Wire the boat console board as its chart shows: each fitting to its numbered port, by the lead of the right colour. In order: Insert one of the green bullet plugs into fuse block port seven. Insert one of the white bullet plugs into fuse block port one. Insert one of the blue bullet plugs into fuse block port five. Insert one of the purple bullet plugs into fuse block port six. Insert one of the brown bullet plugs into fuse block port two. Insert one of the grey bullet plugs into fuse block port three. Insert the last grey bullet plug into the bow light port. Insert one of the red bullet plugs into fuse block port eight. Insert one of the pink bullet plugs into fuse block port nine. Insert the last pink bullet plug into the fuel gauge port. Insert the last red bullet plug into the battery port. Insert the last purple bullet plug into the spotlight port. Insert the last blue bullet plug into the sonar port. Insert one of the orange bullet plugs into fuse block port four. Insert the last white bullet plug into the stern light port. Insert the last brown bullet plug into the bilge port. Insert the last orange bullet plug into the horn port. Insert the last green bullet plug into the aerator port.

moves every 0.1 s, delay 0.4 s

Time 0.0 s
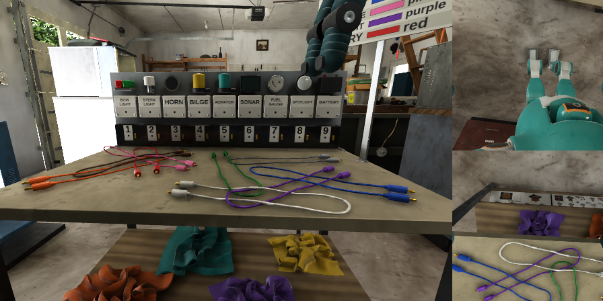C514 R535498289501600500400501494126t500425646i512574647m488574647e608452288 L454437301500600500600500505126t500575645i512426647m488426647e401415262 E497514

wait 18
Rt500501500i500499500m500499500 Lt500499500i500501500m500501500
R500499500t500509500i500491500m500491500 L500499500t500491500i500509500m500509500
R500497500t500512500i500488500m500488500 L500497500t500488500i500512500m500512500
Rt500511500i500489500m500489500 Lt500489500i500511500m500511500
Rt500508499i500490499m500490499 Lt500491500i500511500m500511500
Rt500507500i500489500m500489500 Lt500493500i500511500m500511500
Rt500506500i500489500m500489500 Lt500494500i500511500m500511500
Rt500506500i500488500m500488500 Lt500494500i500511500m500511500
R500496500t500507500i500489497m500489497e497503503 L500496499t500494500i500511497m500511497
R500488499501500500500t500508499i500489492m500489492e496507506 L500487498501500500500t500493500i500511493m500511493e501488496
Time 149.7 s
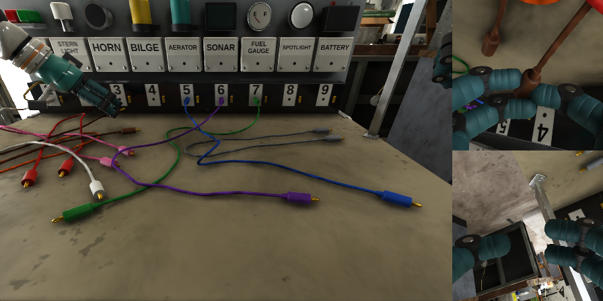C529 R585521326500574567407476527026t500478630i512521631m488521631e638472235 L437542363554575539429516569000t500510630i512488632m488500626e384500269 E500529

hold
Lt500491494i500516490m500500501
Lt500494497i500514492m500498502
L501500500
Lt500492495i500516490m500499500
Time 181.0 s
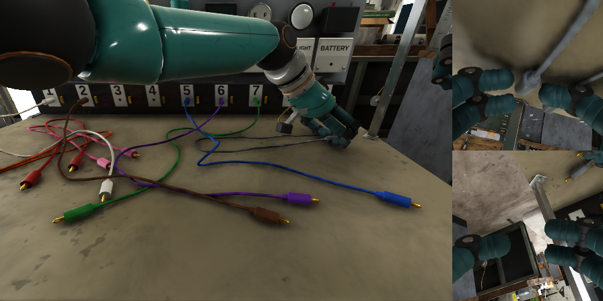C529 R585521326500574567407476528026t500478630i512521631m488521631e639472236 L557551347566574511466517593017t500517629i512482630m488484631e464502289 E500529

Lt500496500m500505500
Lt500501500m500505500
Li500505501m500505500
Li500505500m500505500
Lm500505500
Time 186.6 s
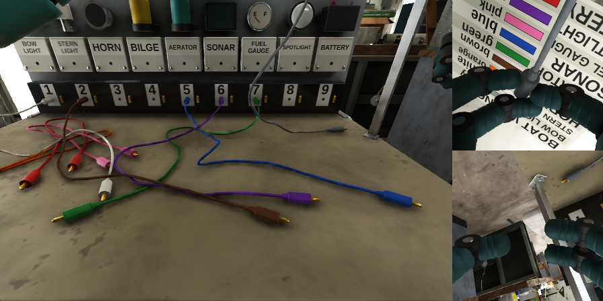C529 R585521326500574567407476528026t500478630i512521631m488521631e639472235 L542448345594482530478534591000t500510629i512488631m488505628e438503292 E500529

L492448498502494495500
L492448499502494495500e516477506
L492447499502494495500
L492447498502494495500
L492447497502495495500
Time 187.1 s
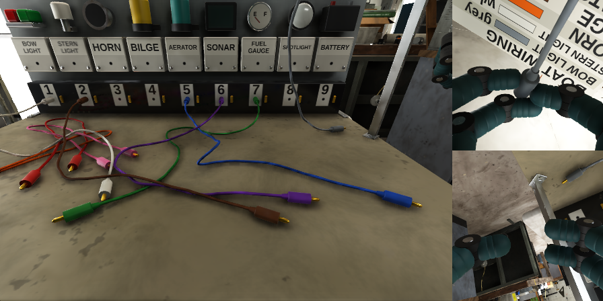C529 R585521326500574567407476528026t500478630i512521631m488521631e639472235 L537419343588470537474533591000t500510629i512488631m488505628e441493296 E500529

L492450498502495495500
L492451499502494495500
L494457499502495496500
L495466498502496497500
L496478499e507485499
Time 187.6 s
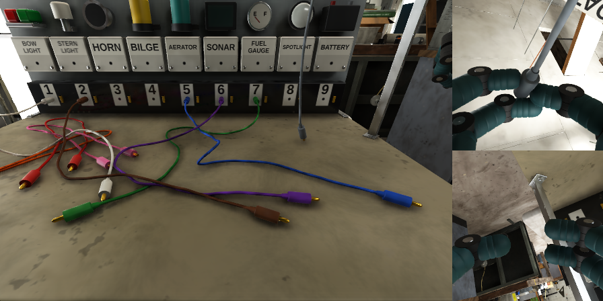C529 R585521326500574567407476528026t500478630i512521631m488521631e639472235 L532390343581461544468533589000t500510629i512488631m488505628e449478299 E500529

hold
hold
L500500500
hold
hold
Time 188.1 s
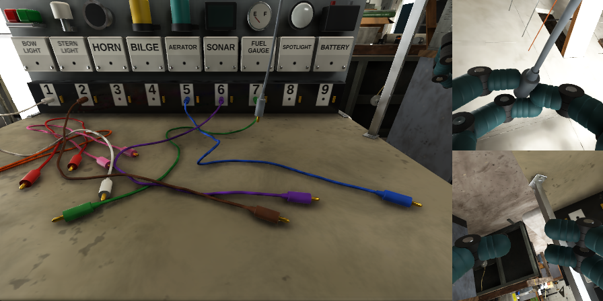C529 R585521326500574567407476528026t500478630i512521631m488521631e639472235 L529372342575455548463532587000t500510629i512488631m488505628e453464299 E500529

hold
hold
hold
hold
hold
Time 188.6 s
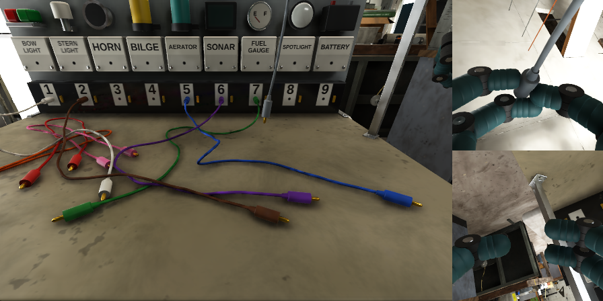C529 R585521326500574567407476528026t500478630i512521631m488521631e639472235 L529372342575455548463532587000t500510629i512488631m488505628e453464299 E500529

hold
hold
hold
hold
hold
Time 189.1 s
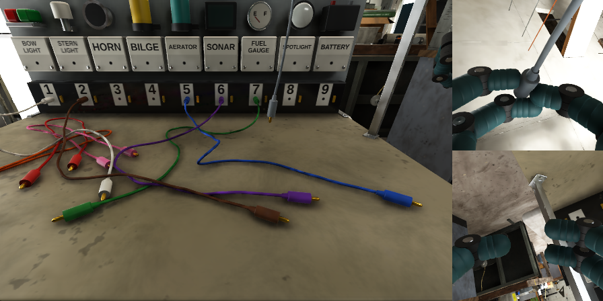C529 R585521326500574567407476528026t500478630i512521631m488521631e639472235 L529372342575455548463532587000t500510629i512488631m488505628e453464299 E500529

hold
hold
hold
hold
hold
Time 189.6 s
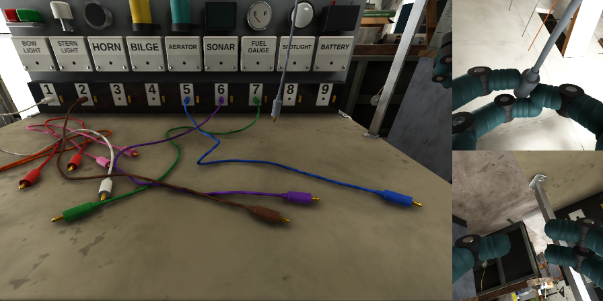C529 R585521326500574567407476528026t500478630i512521631m488521631e639472235 L529372342575455548463532587000t500510629i512488631m488505628e453464299 E500529

hold
hold
hold
L508504498
L516508495
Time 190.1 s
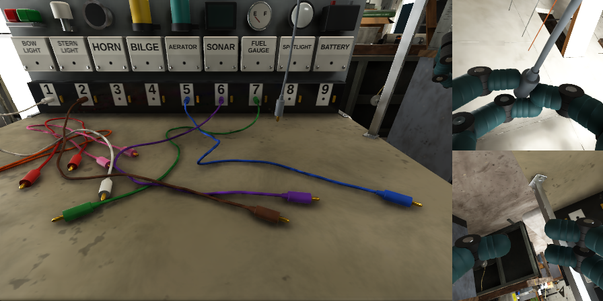C529 R585521326500574567407476528026t500478630i512521631m488521631e639472235 L529372342575455548463532587000t500510629i512488631m488505628e453464299 E500529

L519509494
L518508495
L518509495
L518510495
L519509495
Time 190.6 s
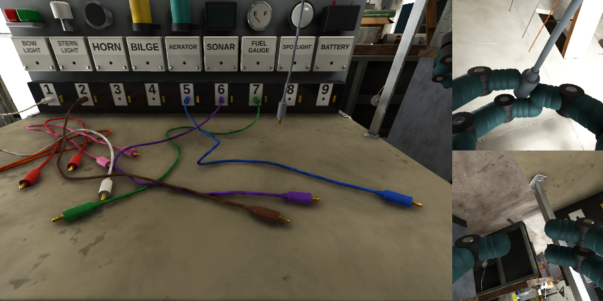C529 R585521326500574567407476528026t500478630i512521631m488521631e639472235 L534374341575455548463532587000t500510629i512488631m488505628e456465299 E500529

L519509495
L518509495
L518509494
L518509494
L518509495
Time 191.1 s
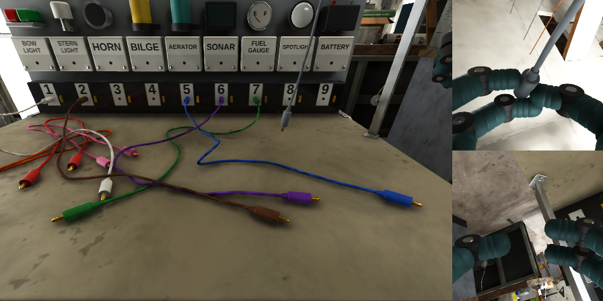C529 R585521326500574567407476528026t500478630i512521631m488521631e639472235 L544379338575455548463532587000t500510629i512488631m488505628e462468297 E500529

L519509495
L516509495
L501512498499499502500
L485516502498499504500e489512503
L471521506496498507500
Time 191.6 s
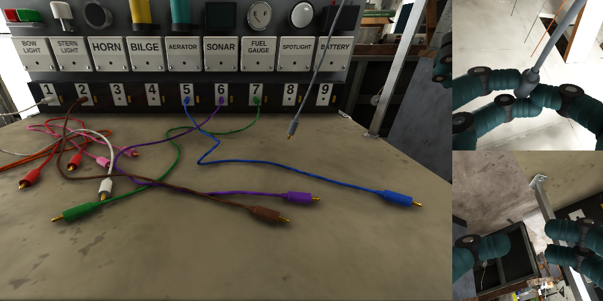C529 R585521326500574567407476528026t500478630i512521631m488521631e639472235 L553384335575455548463532587000t500510629i512488631m488505628e469472295 E500529

L464526507494498510500
L461531507492498512500t500488492m500506496
L460532507491498512500t500486491i500516492m500507495
L461533507491497513500t500485489i500517490m500508493
L462535506491497513500t500484489i500518490m500509493e466508503
